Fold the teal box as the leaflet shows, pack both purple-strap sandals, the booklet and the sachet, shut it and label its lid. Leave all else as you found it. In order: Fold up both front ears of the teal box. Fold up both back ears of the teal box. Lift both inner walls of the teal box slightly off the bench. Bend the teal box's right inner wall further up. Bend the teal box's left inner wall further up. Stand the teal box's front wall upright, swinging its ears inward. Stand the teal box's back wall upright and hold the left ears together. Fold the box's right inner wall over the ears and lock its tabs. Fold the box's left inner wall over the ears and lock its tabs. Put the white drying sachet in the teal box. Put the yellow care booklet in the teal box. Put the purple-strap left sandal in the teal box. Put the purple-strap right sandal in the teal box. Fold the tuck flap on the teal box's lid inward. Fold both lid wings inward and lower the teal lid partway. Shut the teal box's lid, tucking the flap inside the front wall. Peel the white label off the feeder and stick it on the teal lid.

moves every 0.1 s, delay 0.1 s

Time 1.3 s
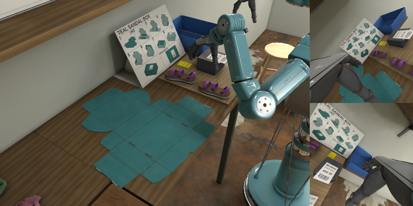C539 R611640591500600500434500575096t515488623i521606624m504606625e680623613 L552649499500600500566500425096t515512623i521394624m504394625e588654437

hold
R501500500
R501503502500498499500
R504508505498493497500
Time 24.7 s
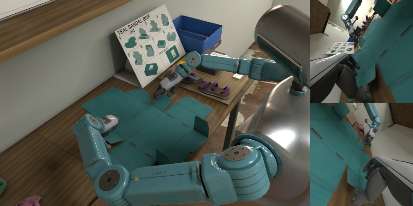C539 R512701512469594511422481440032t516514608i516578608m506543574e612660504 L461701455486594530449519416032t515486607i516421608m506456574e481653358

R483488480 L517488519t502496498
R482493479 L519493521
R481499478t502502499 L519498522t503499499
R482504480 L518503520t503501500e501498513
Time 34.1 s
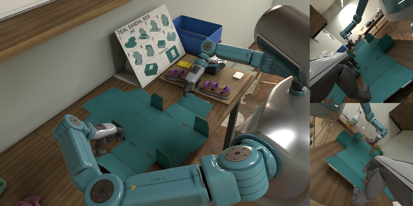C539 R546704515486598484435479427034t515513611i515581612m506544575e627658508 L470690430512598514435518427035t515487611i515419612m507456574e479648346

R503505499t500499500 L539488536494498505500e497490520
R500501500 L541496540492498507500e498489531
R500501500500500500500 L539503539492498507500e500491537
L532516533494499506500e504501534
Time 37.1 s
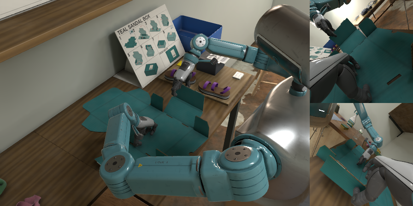C539 R528683493491599490434486426035t515513611i515581612m506544575e615651509 L495712455500600501436500423035t515488611i515419612m507456574e484655368

R474488471
R476493473
R478497477
R483501482
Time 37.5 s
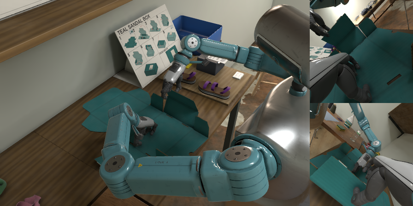C539 R518679482491599490434486426035t515513611i515581612m506544575e605650506 L495712455500600501436500423035t515488611i515419612m507456574e484655368

R490501490
R507498509
R524495529e525495511
R534494539e533494513 Lt499500501
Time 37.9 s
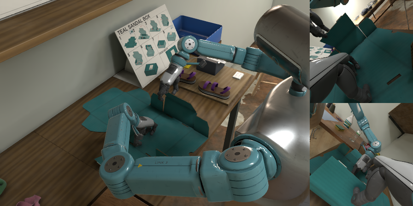C539 R520678485491599490434486426035t515513611i515581612m506544575e607649507 L495712455500600501436500423035t515488611i515419612m507456574e484655368

R534493538t500500501e531494511
R526485529 Li500498501
R517477520
R508482511
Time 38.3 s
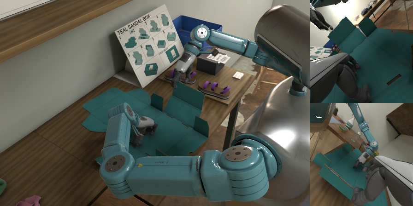C539 R532672497490599489434486426035t515513611i515581612m506544575e617646511 L495712455500600501436500423035t515488611i515419612m507456574e484655368

R502493504t500500499
hold
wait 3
R499501501
hold
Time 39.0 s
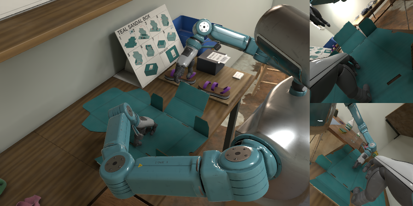C539 R533670498491599490434486426035t515513611i515581612m506544575e617645511 L495712455500600501436500423035t515488611i515419612m507456574e483655368

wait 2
Rt500499501i500501502
Rt501495507i500507508m499501511
Rt502487512i503516513m498510532 Li499498501
Rt498480511i504520510m498538547
Rt497482506i505515504m499559538
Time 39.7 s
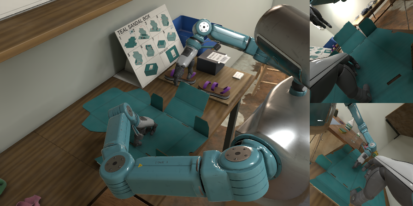C539 R533670498491599490434486426060t516500622i517598624m505553606e617645511 L495712455500600501436500423035t515488611i515419612m507456574e484655368

Rt500487501i504507500m500545520
Rt501495500i503503500m500527503
Rt501498500m500513500
Lt500500501
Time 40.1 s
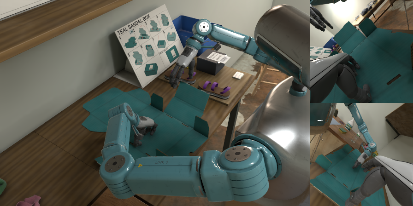C539 R533670498491599490434486426096t515488623i521606624m504602626e617645511 L495712455500600501436500423035t515488611i515419612m507456574e484655368

Rm500505500 Li500498500
R497498498 L498499499500501499500
R492494493 L496487497502501497500
R485493484501500500500 L494472496505501495500
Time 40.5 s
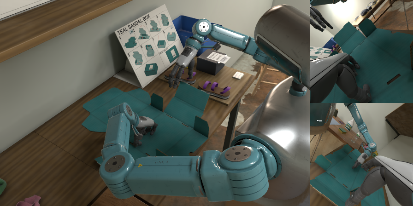C539 R531669497491599489434486426096t515488623i521604625m504606626e616645511 L495710455501600502436502423036t515487612i515417612m507456574e483654367

R476496473502500498500 L493460494507501494500t500500499i500501500
R471507467503501497500 L491455492508501493500
R471522466505502496500 L489454491508502493500e493487483
R477534469506502495500 L484462484507502494500i500501500e494488480
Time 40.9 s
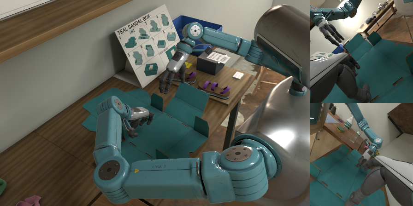C539 R520672485495600494433493426096t515488623i521604625m504607626e605645507 L491692452511599513435517426035t515487611i515418612m507456574e480650360

R482541474505502496500 L474475473506501495500e496493474
R485543480503502498500 L466491463504501496500e498498471
R487544484502501499500 L462503458
R489543487 L462510457
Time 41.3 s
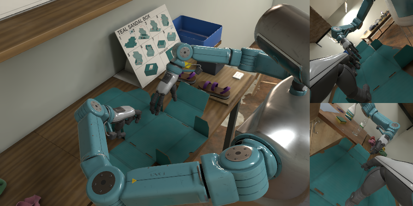C539 R514690476500600500431500428096t515488623i521604625m504607626e598651502 L478686438516597519435525428035t515487611i515419612m507456574e479648349

R491541488 L462513458499500500500
R493536491e495514491 L467519464
R496531496e497510494 L477527473
R499523499 L485533483
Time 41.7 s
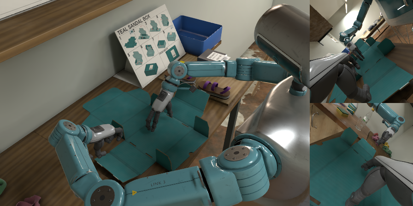C539 R510706472500600500431500428096t515488623i521604625m504607626e596657498 L465694423516597519435525428035t515487611i515419612m507456574e480650342

R500516500 L491535490
R500509500 L496528495
R501508501 L498514499
hold
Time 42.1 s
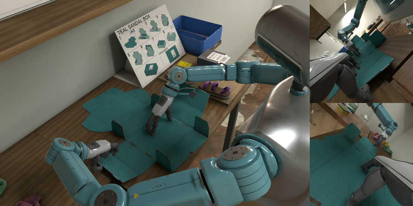C539 R510709472498600499431498428096t515488623i521604625m505606625e596659497 L463705420516597518435524428035t515487611i515419612m507456574e481654343

hold
R501507500m499501500
L502503503
Rm498501500 L506508508e500501502
L511508513499500501500e500501504
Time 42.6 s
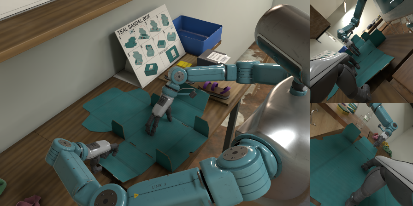C539 R510709472498600499431498428096t515487623i521604625m505606625e596659498 L463706421516597518435524428035t515487611i515419612m507456574e481655344

Rm498501501 L513503517498500502500e500500505
Rt501501500m499502501 L513494517496500503500e499495504
L511485514494500505500
Rm499502501 L511476513495500504500
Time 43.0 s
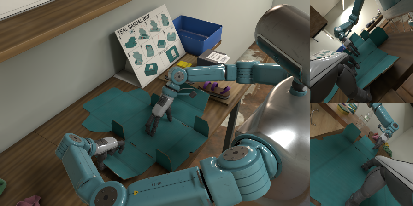C539 R510709472498600499431498428096t515487623i521604625m504606625e596659498 L468705426512598514435518427036t515488611i515419612m507456574e480653346

L512469514498500502500t500499500
L514466516
Rm498502502 L517466520
L520470524
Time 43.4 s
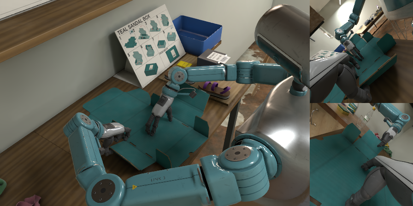C539 R510709472497600499431497428096t515487622i521604625m504606625e597659498 L474692433509599511434514426035t515488611i515419612m507456574e479648348

L522474527
Rt501502500 L524480528e498490520
Rm498503500 L525485529
L524491529
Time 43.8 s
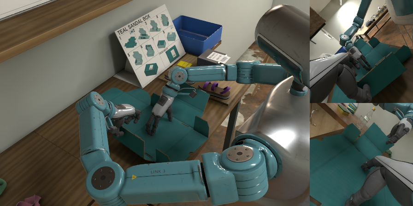C539 R510709472497600498431497428096t516488623i521604625m504605626e597660498 L484682444509599510434514426035t515488611i515419612m507456574e478644356

Rt500501500 L522496526
Rt500502500 L518499521500500500500
Rt500502501m498503500 L513501517t500499499
Rt500503501 L500500502
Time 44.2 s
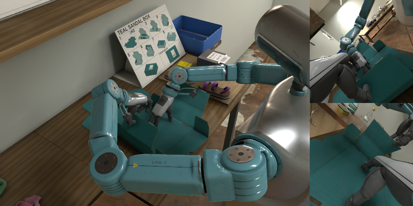C539 R510709472497600498431497428096t516490622i521604625m504606626e597660498 L493680454509599510434514426035t515488611i515419612m507456574e480644364

Rt500504501m498503499 L482497481
L468495465e494494471
L464495461
Rt500503500 L468489466
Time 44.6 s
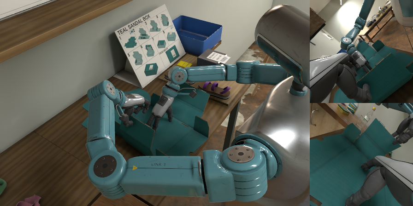C539 R510709472498600499431498428096t516490623i521604625m504606625e596659498 L485678445509599511434514426035t515487610i515419612m507456574e478642354

Rt500502500m499503500 L477480476
L486478486t500500501
L494489494
Rt499502500m499502501 L498497499
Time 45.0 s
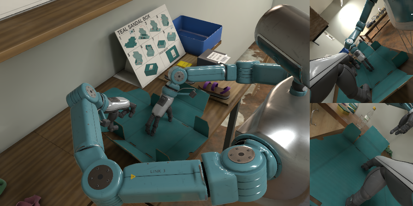C539 R510709472498600499431498428096t516491622i521604625m504607625e596659498 L477671436509599511434514426034t515487611i515419612m507456574e477640350

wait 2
Rm499501501
hold
L498502501
hold
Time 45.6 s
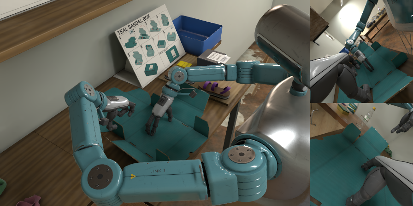C539 R510709472498600499431498428096t516491622i521604625m504607625e596659498 L477671436509599510434514426035t515487611i515419612m507456574e477639350

hold
hold
hold
Rm499501501 L503495505t501496495i501505495
L508491511t502490495i502510495
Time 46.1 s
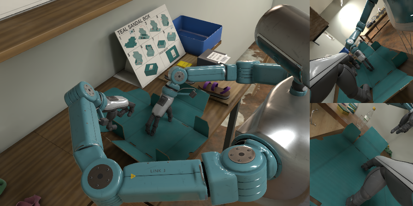C539 R510709472498600499431498428096t516491622i521604625m504607625e596659498 L477670437509599510434514426033t515486610i515420611m507456574e477639351

L517492521499500501500t500497500i500502500
L525497526498500503500t501490497i502509497m500500498
L532507517498499505500t500498499i500504499m499500500e500497508
L536515501500499508500t501497498i501505498
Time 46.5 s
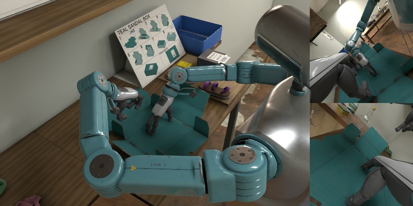C539 R510709472498600499431497428096t516492622i521604625m504607626e596659498 L488669445505600508434509426019t516477607i517430607m506456573e477638357

L535518481503498509500m500500501
L534519467505498510500t500499500
Rm499501500 L533520461505498510500
L533519462505499509500t500493498i501508498m500500498
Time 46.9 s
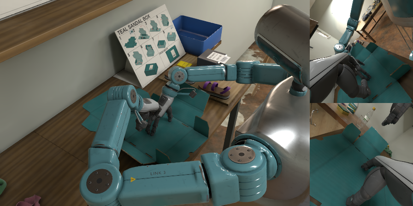C539 R510709472498600499431497428096t515492622i521604625m504607626e596660498 L502677433489598514435503424018t517476606i517430607m506456574e478640341

L531520465504499508500t500499500i500500501m499500500
L527522469503499506500i500499501m500500501
L522524477502500504500m500500501
L516524485e505505487
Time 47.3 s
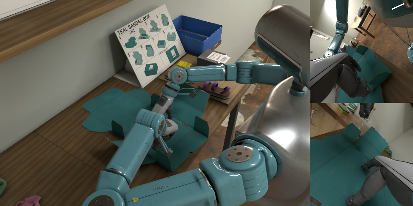C539 R510709472498600499431498428096t515492622i521604625m504607625e596659498 L513686421479596519436501423016t517475606i517431608m506456574e481642328

Rt500501500 L508516493
hold
hold
L499500500
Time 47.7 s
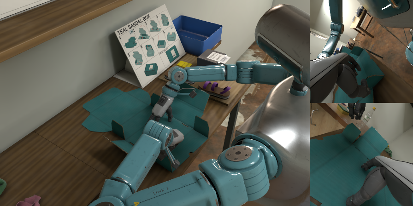C539 R510709472498600499431498428096t515492622i521604625m504607625e596659497 L516690419479596519436501423017t517475606i517431608m506456574e481643326

Rm500500501
hold
hold
hold
Rt500501500
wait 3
Rm499500501
hold
L498503501
L497509502
L496514503
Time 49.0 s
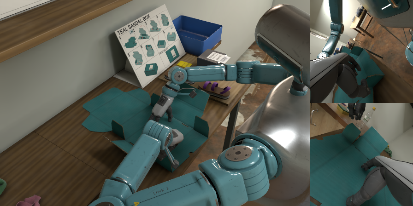C539 R510709472498600499431498428096t516492622i521604625m504607625e596659497 L515691419479596519436501423017t517475606i517431608m506456574e481643327

Rm499499500 L496516503
L496517503
L496516503
Rm499499501 L496512502
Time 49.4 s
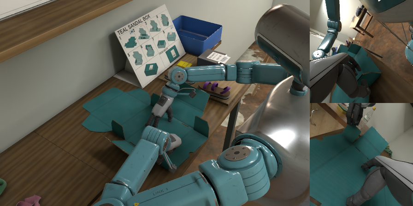C539 R510709472498600499431498428096t516492622i521604625m504607625e596659497 L514698420479596518436501423017t517475606i517431608m506456574e482646327

L498506501
hold
hold
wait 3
Rm499499502 L499499501
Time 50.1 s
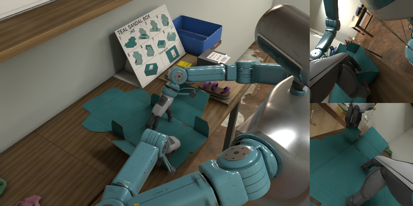C539 R510709472498600499431498428096t516492622i521604625m504607625e596659497 L513699420479596519436501423017t517475606i517431608m506456574e482647327

Rt501501501
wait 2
Rt501500500
hold
R501508501 Lt501498500i500502500
Rm499500500 Lt501495500i500505500
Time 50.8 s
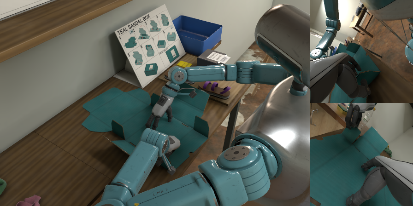C539 R510709472497600499431497428096t516492623i521604625m504606626e596659497 L513699420479596519436501423016t517475606i517431608m506456574e482647327

hold
Li500505500
Lt500498500i501505500
Li501505500
